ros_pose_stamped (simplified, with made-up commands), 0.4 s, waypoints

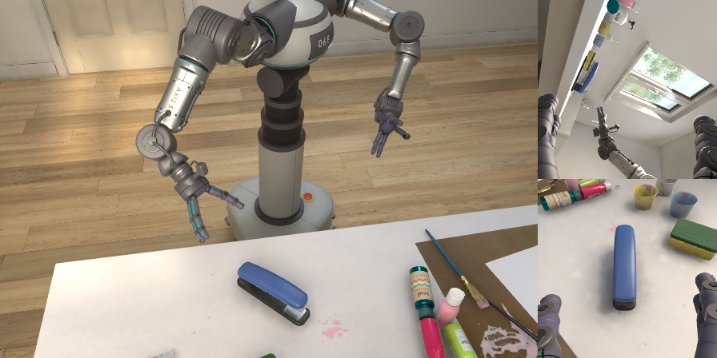R 261 -575 889, 83 -5 -55, 1 -99 10, 83, tips 0 -50 96, 8 49 97, -8 49 97. L 362 -78 800, 37 -92 15, 33 28 90, 83, tips 0 50 96, 8 -49 97, -8 -49 97. Camera 617 -933 1455, -42 59 -69, 81 59 1
right_pose: {position: {x: 0.2613, y: -0.5749, z: 0.8890}, orientation: {x: 0.879, y: 0.028, z: 0.473, w: 0.043}}
right_gripper: {position: 0.0832}
right_thumb: {thumb_x: 0.0000, thumb_y: -0.0502, thumb_z: 0.0960}
right_index: {index_x: 0.0076, index_y: 0.0490, index_z: 0.0971}
right_middle: {middle_x: -0.0076, middle_y: 0.0491, middle_z: 0.0972}
left_pose: {position: {x: 0.3620, y: -0.0785, z: 0.8000}, orientation: {x: 0.600, y: 0.253, z: -0.014, w: 0.759}}
left_gripper: {position: 0.0832}
left_thumb: {thumb_x: 0.0000, thumb_y: 0.0504, thumb_z: 0.0959}
left_index: {index_x: 0.0076, index_y: -0.0495, index_z: 0.0968}
left_middle: {middle_x: -0.0076, middle_y: -0.0491, middle_z: 0.0969}

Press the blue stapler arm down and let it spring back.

finished: true
